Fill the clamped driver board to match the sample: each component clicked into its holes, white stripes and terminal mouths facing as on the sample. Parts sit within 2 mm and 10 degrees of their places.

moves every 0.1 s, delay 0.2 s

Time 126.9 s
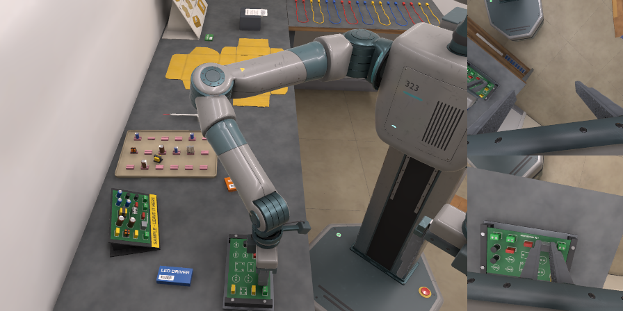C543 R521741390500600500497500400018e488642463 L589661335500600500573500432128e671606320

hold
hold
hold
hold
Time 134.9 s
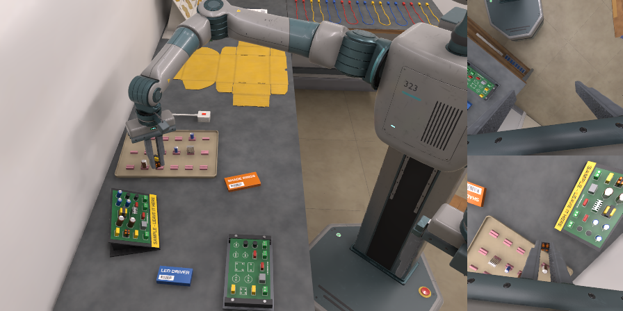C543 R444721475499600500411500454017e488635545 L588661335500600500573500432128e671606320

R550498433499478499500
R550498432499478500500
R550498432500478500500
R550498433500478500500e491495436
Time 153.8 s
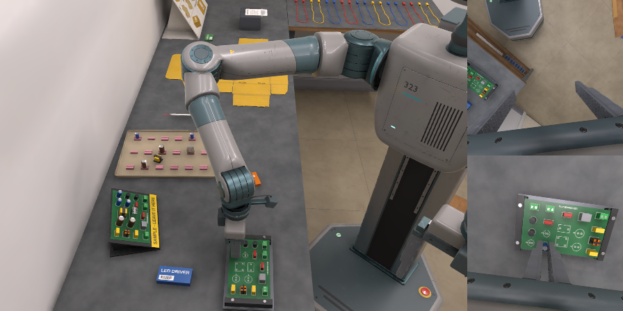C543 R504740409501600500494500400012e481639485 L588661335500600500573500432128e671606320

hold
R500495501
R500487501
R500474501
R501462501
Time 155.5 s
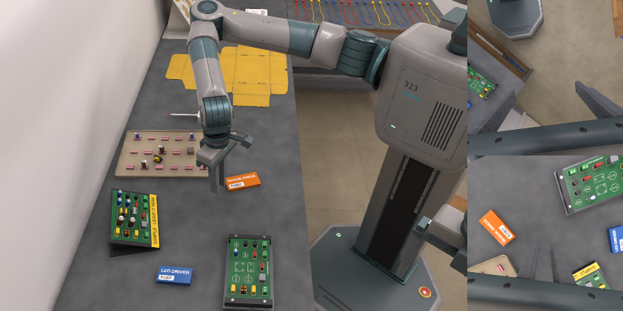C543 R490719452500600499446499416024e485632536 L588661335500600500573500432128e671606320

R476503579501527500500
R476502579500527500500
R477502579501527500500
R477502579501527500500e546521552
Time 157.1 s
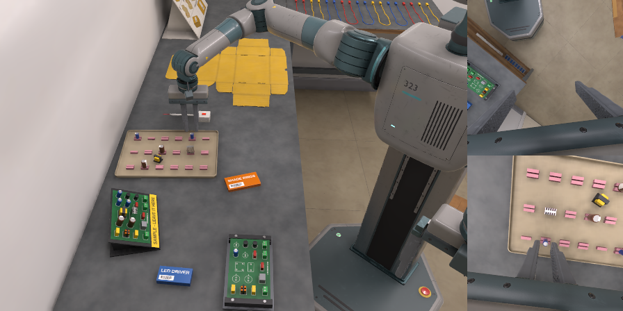C543 R464736535501600500400501500024e526652592 L588661335500600500573500432128e671606320

hold
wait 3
R502498499
hold
hold
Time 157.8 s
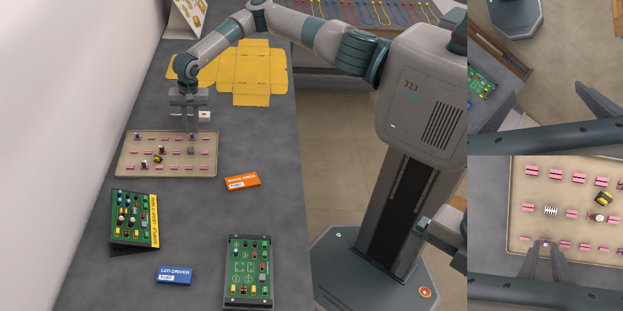C543 R464738536500600500400500500024e526652591 L588661335500600500573500432128e671606320

hold
R501504500
R501509500
R501513500
R500512500
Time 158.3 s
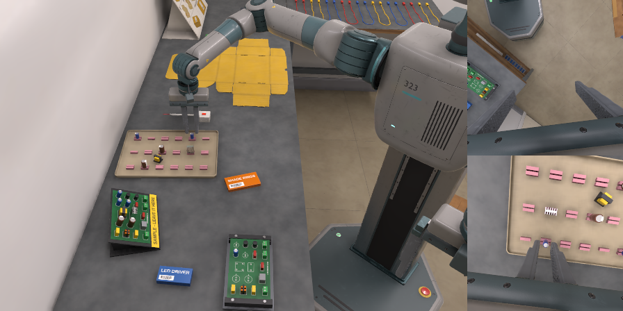C543 R464738536500600500400500500024e526652591 L588661335500600500573500432128e671606320

R500508499
R501504500499500500476
hold
hold
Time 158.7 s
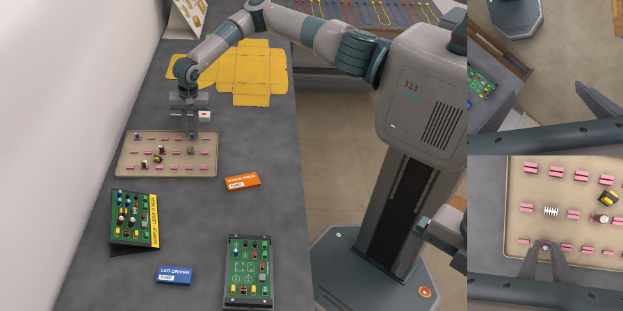C543 R464743536500600500400500500024e524652591 L588661335500600500573500432128e671606320

hold
R501497500
R501488499
R501477499e503502502
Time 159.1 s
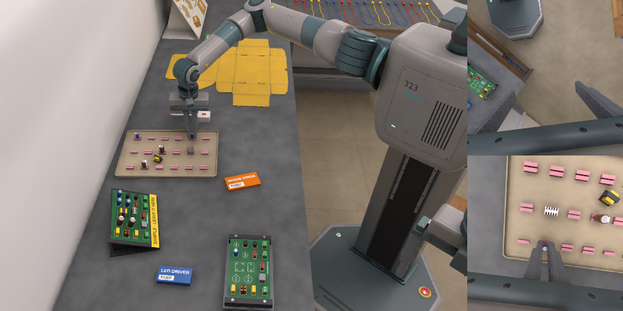C543 R464743536500600500400500500012e525652591 L588661335500600500573500432128e671606320

R502461498e505503503
R503450495500502500500e505504503
R509446480500508500500
R515451462501514500500
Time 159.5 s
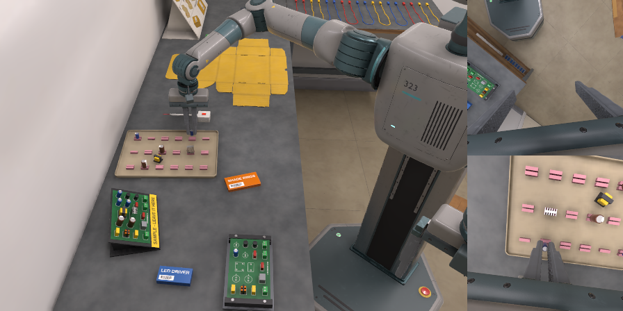C543 R464738535500600499400500500012e526652592 L588661335500600500573500432128e671606320

R522465443501521500500
R526481431501525500500
R529492425500527499500
R529497424499528499500
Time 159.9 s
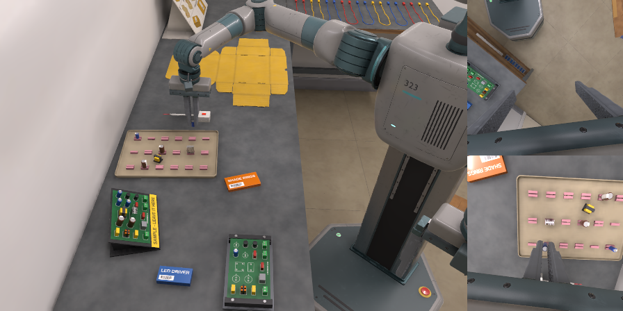C543 R468722525499600500401499513012e524651590 L588661335500600500573500432128e671606320

R530497424499528500500
R531498423499528500500
R531497423499528500500
R530498423499529500500e455476435
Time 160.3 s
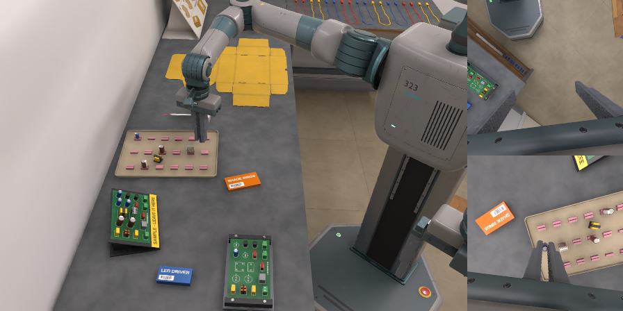C543 R476720501500600501410499543012e510645578 L588661335500600500573500432128e671606320

R529498423499529500500e456475428
R529497423499529500500e460475423
R530497423499528500500e465477420
R530497423499528500500
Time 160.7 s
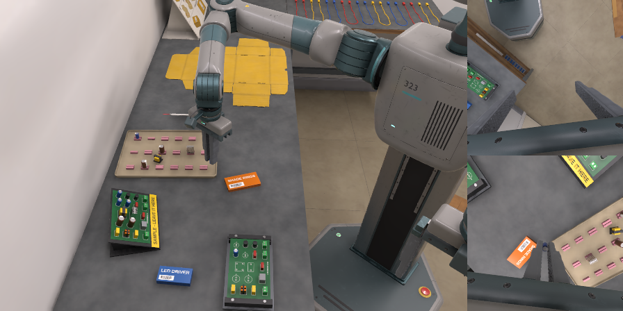C543 R486720475499600501428499569012e494637558 L588661335500600500573500432128e671606320

R530497423499528500500
R530497424499528500500
R530498424499528500500
R529499425499528500500e493492413
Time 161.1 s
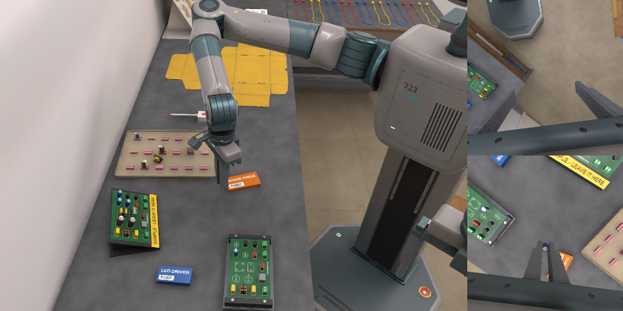C543 R495719450499600501454499589012e484630531 L588661335500600500573500432128e671607321

R528503428499527500500e498496417
R526510434499525500500e502502424
R521522447499520500500e504511438
R515531462499515500500e504519453
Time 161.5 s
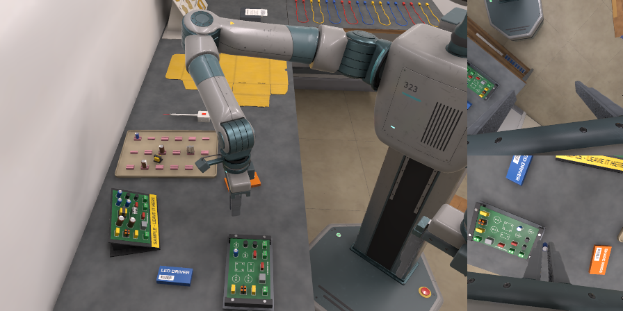C543 R504719425500600501484499599012e480627503 L588661335500600500573500432128e671606320

R509537477e503520469
R505537489499505500500e502521480
R502532496e501519488
R501524499
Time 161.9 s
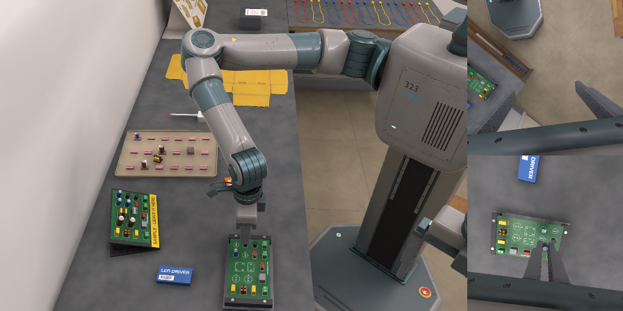C543 R510728410500600501503499600012e482631485 L588661335500600500573500432128e671606320

R500515500
hold
hold
hold
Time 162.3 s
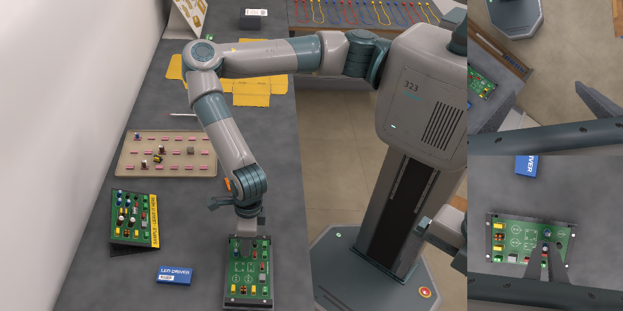C543 R510737409500600501505499600012e482637482 L588661335500600500573500432128e671606320

hold
hold
hold
R500499502
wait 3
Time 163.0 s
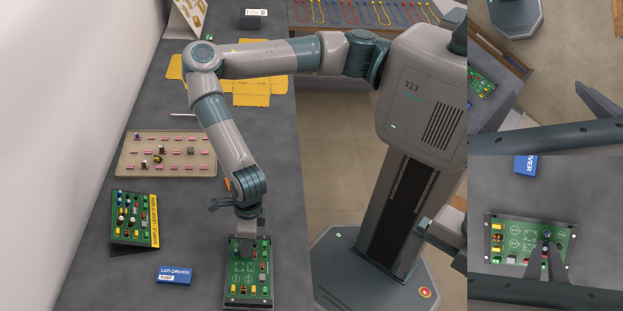C543 R510738409500600500505500600012e482637482 L588661335500600500573500432128e671606320

hold
R500501500499499500500
R500502500499498501500
R500504501
R501504501
hold
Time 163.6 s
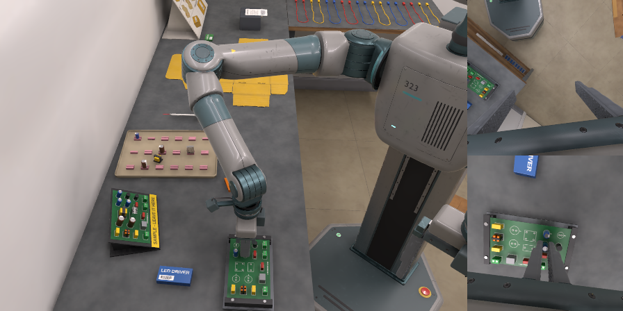C543 R510738409500600500504500600012e482637482 L588661335500600500573500432128e671606320

hold
R501500501
R501498501500500499500
hold
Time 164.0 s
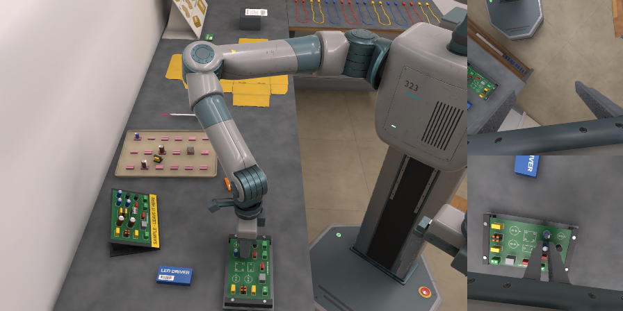C543 R510739409499600500503500600012e482638482 L588661335500600500573500432128e671606320

R501498500
R501500500
R501502500
hold
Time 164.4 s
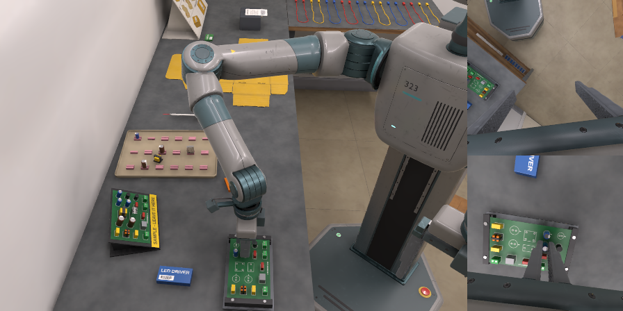C543 R510739409500600500503500600012e482638482 L588661335500600500573500432128e671606320

hold
R501500501
hold
hold
R501502501
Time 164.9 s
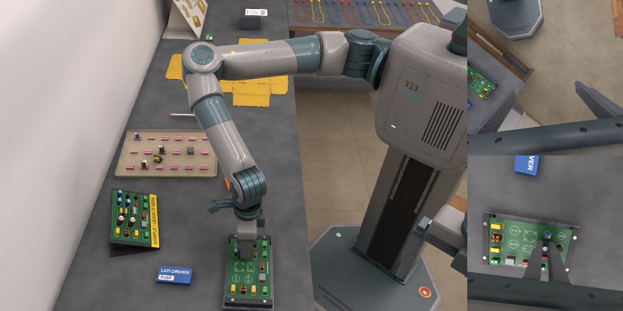C543 R510740409500600500503500600012e482638482 L588661335500600500573500432128e671606320

R501505501
R500507501
R500509501
R500510501
R501508501
R501503501
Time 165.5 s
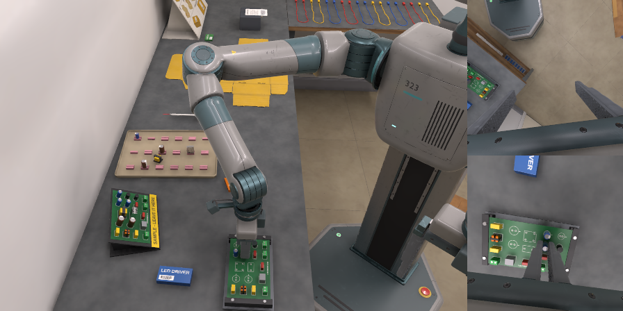C543 R510740409500600500503500600012e482639482 L588661335500600500573500432128e671606320

R501498501
R501497501
hold
hold
hold
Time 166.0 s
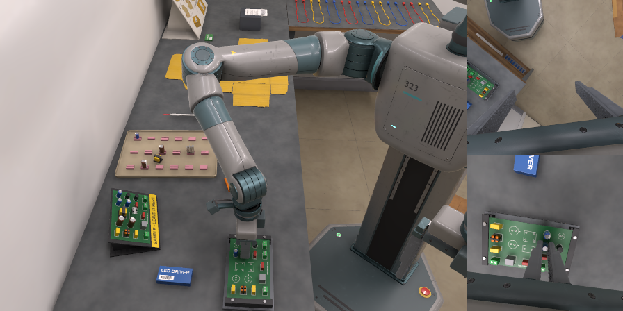C543 R510740409500600500503500600012e482639482 L588662335500600500573500432128e671606320

hold
hold
R501497501500500500510
R501497501500500500506
hold
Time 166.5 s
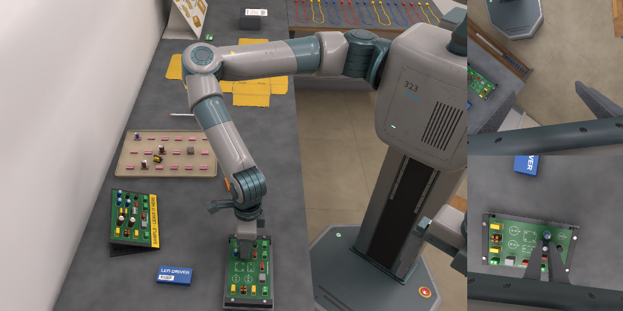C543 R510740409500600500503500600012e482639482 L588661335500600500573500432128e671606320

hold
R500495500
R500486500
R501473500
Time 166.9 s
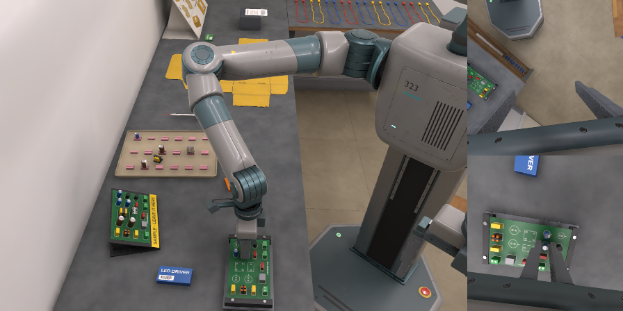C543 R510739409500600500503500600018e482638482 L588661335500600500573500432128e671606320

R501461501e500478505
R496452508500497500506e499473515
R486449520500493500500e498471529
R473457537500487500500
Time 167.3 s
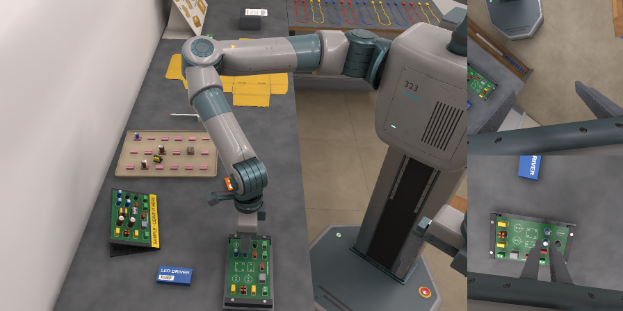C543 R510731409500600499503501600020e482635483 L588661335500600500573500432128e671606320

R462473551500482500500
R455489561500478500500
R452499565501477500500e501505571
R451502567501476500500
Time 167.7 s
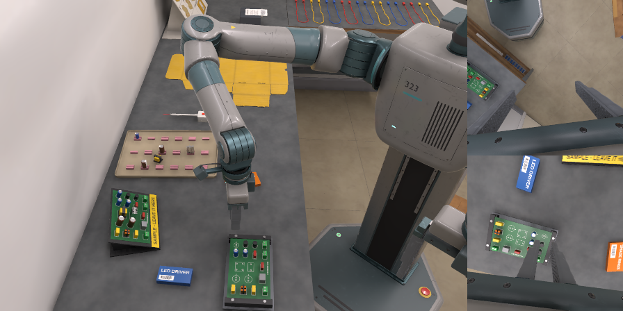C543 R501718420500600499488501599024e481627497 L588661335500600500573500432128e671606320

R452502566501476500500
R452501566500476500500
R452502567500476501500e514512561
R451502567500476501500e517510559
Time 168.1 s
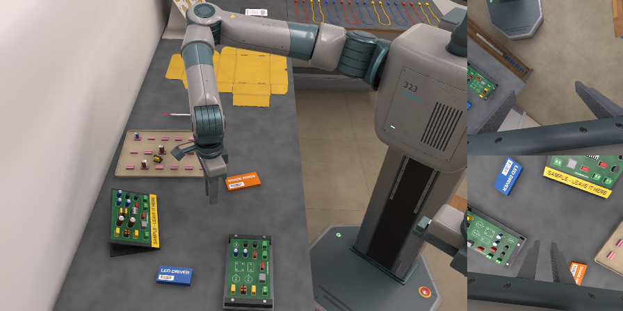C543 R487718439500600499465501594024e482629522 L588661335500600500573500432128e671606320

R451502566501476501500e518508553
R451502566501476501500
R452501565501476501500
R452502566501476501500
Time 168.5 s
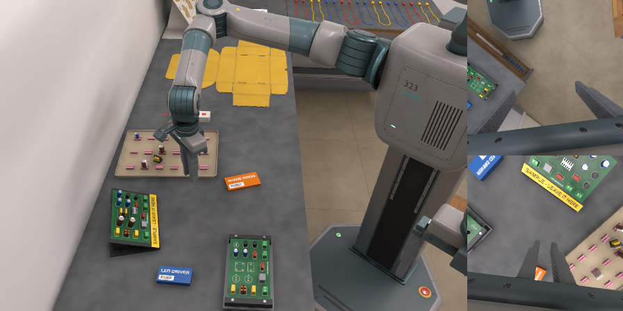C543 R468719464500600499439501579024e487633543 L588661335500600500573500432128e671606320

R452502566500476501500
R451501566500476501500
R452501566501476500500
R452501566501476501500
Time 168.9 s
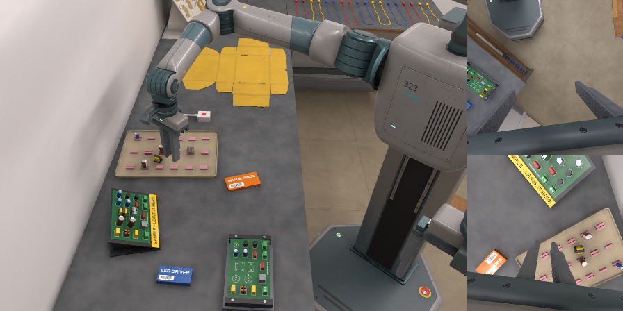C543 R452720485501600499420501559024e494637557 L588661335500600500573500432128e671606320

R452501565501476501500
R452501566500476501500
R451501566500476501500e499499497
R453504564501477501500e495498491
